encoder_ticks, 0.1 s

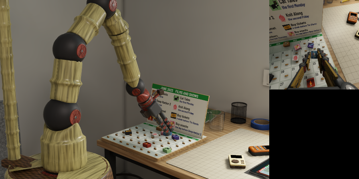R joints 1 13 28 113 -127 16 -35, 630 -74 87, 55 -23 -80, -39 -92 0, 25. Torso joints 117. Base. Camera -1053 -1011 785, 81 53 -26, 55 -84 -1
2063,2196,2370,3338,608,2229,1651,25,117,0,0,2048

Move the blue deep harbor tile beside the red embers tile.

2091,2118,2486,3279,404,2170,1749,16,117,0,0,2048
